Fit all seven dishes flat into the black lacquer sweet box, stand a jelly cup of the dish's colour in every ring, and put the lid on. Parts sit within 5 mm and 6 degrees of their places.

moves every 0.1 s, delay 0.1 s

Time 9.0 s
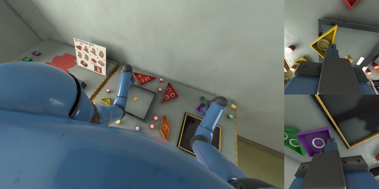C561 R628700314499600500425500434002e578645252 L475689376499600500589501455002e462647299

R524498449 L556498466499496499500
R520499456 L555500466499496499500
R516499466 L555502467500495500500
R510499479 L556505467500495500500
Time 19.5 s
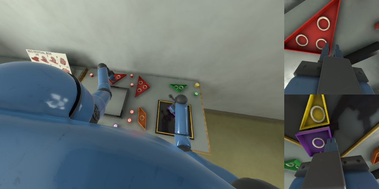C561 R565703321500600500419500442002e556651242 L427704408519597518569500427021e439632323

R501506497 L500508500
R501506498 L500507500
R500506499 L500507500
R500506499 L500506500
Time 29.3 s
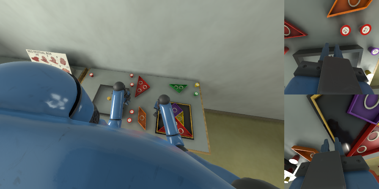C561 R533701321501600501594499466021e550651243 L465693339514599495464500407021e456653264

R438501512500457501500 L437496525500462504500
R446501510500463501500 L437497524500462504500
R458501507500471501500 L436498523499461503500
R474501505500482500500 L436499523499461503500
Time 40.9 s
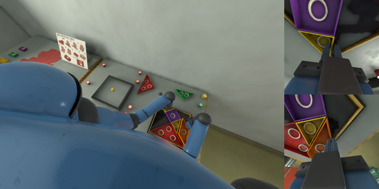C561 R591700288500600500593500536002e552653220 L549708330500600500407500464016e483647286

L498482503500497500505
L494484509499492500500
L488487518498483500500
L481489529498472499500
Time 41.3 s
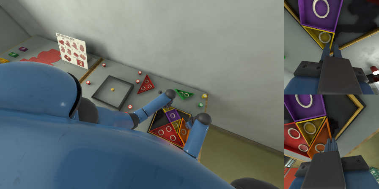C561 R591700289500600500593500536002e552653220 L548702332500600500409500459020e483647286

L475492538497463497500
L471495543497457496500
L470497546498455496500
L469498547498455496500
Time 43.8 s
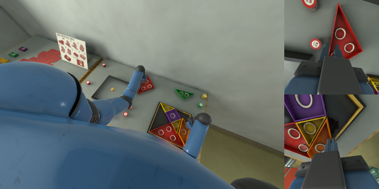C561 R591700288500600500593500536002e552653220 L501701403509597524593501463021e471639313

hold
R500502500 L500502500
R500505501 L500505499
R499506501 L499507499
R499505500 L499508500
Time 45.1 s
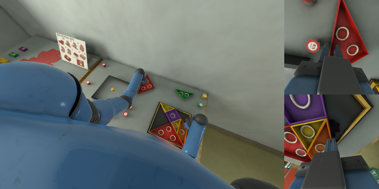C561 R590707289500600500593500536002e552653219 L501709403510597524593500462021e471639313

hold
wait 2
R500500500500500500514 L500499500500500500479
hold
hold
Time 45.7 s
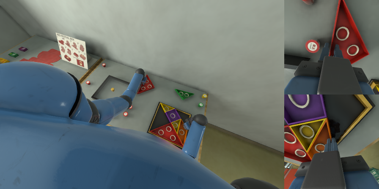C561 R591708289500600500593500536002e552653219 L501709403510597524593500462021e471639314

hold
hold
hold
hold
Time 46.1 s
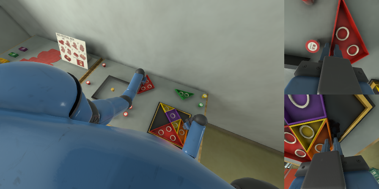C561 R591708289500600500593500536016e552653219 L501709403510597524593500462012e471639314

hold
R499494500 L500498500
R499486500 L500495500
R501483503501502500505 L501491495
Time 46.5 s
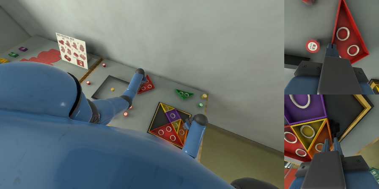C561 R590706289500600500593500536016e552653219 L501708403510597524593500462003e471639313

R504484510501506500500 L503488488
R507487522502513501500 L507487476
R510490536504520501500 L512488463
R514493546505526501500 L515489452500501500500
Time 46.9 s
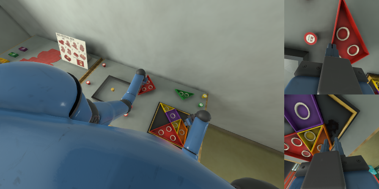C561 R593700296499600503598500522021e555653223 L503703395510596524593500462003e471642308

R517495552505530500500 L517489444
R518497555506532499500 L518490440499501500500
R518498556506533499500 L518492440
R518499556506533498500 L518494440
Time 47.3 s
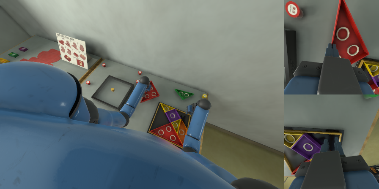C561 R600698319503599510597500476021e562651240 L511699371510596524592500461003e467650289

R519501556506533497500 L518496440
R519503556506533497500 L518498440500501500500
R519503555505533496500 L519500440
R517502550504529495500 L519501440499501499500
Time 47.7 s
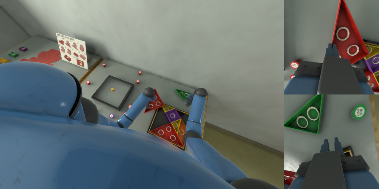C561 R608699344513598514573500432021e569644259 L519697344510596525592501461003e461653273

R515503542504524496500 L519502439
R511503529503518497500 L517503445499501500500
R506502515501510498500 L514503454
R502502506501504499500 L510503467
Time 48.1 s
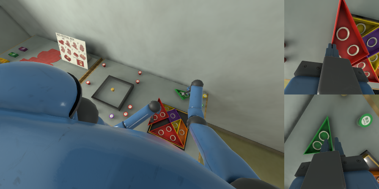C561 R614700360522597512547500412021e574632277 L526698320510596524592501460003e453653265

R501501501 L506503481
L503502492
hold
L501500499
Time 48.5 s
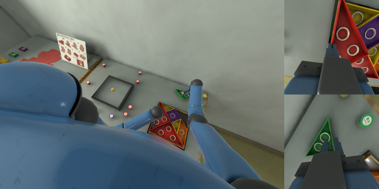C561 R614701361523597512545501411021e574631280 L529699313510597524591500460003e451653265

hold
L500499500
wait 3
R500502500 L501502500500501499500
R500505500 L501504500500501498500
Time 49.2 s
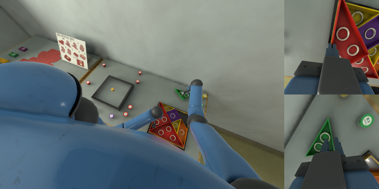C561 R614701361523597512545501411021e574631279 L529699313510597524591500459003e451653265

R500507500499500500500 L500505500
R500508499 L501505500
R499508499 L502506499
R500509499 L504506498
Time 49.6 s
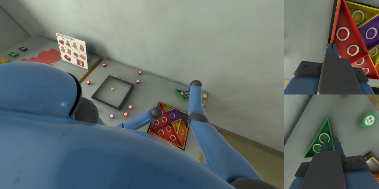C561 R614704361523597511545500411021e575630281 L529702313512596524591499459003e450653265

R500508500 L503506498
R500507500 L501506499
R500505500 L500506500
R500504500 L500505500
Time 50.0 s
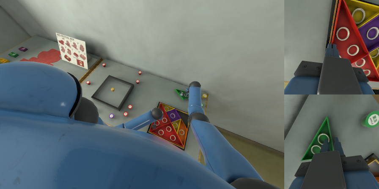C561 R614708361523597511545500411021e575629282 L530705312512596524591499459003e451653265

R500503500 L500504500
L500502499
hold
L500500500
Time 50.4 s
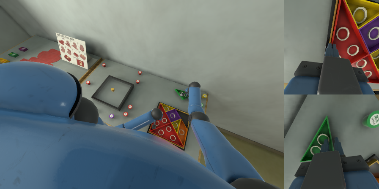C561 R614709361523597511545500411021e575628282 L530707312512596524591499459003e451653265

hold
L500499500
R500500500500500500479 L500499500500500500513
hold
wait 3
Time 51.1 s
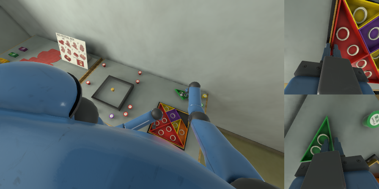C561 R614709361523597511545500411014e575628282 L530707312512596524591499459016e451653265

hold
R499499500 L500499500
R499496500 L500492499
R500492499500499500500 L499484501500500500535
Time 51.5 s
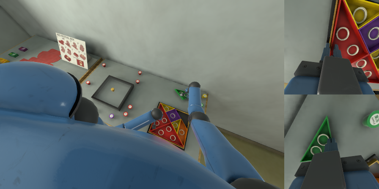C561 R614709361523597511545500411002e575628282 L530706312512597523591499459016e451653265

R498488496500494500500 L496483506
R496487492500487500500 L492486514499500500500
R493486485500475500500 L485489526498500501500
R489486479500464500500 L478491536498500501500
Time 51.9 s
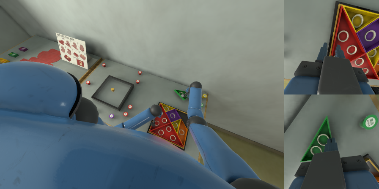C561 R613704358521597515558500419002e574633277 L528699317512597522591498459038e451653265

R487488475500456500500 L469494541498499501500
R485490472500452500500 L461495543498499502500
R484492470500450500500 L456496542497500502500
R484495470500449500500 L451497539497500502500
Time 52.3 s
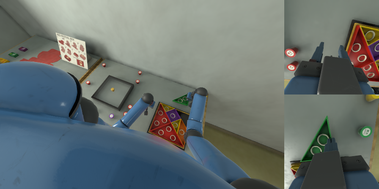C561 R607699347507597525596500473002e571643261 L513697335510598519591499459051e454653265

R484498469500449500500 L446499535498500502500
R484499468500450500500 L443500530498500502500
R484500468499450500500 L439500525498499502500
R485502468499451501500 L436499520498499502500
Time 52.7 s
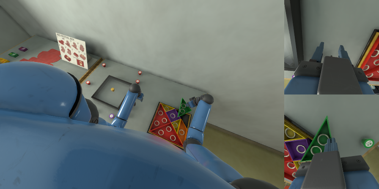C561 R600698333488597523588499548002e569648250 L489696349508599514591498459051e456653267

R487502472500457501500 L433500514497500502500
R490503478500466500500 L431501508497500503500
R494502487499479500500 L429500502497500503500
R497502493499490500500 L428500496497499502500
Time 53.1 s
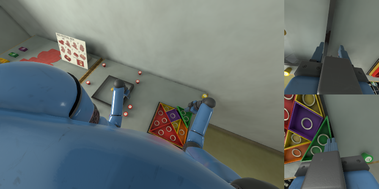C561 R595699322477597513546499589002e568649246 L459696355506599510591498459051e456653270

R499501497500496500500 L429501490497499502500
L429502483497500503500
L429502476497500503500
L430502471497500503500
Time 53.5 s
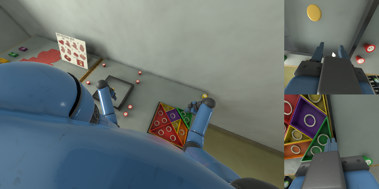C561 R594699321476597511541500591002e568649246 L428697349504600506592499460051e454653272

L433504464497500502500
L437506460497499502500
L447508461497499503500
L460509466
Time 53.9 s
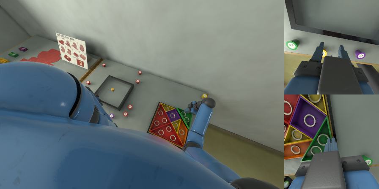C561 R594699321476597511541500591002e568649246 L400699333502600502592499461051e451653273

L476509478
L488508489498500501500
L495505496
L499502499
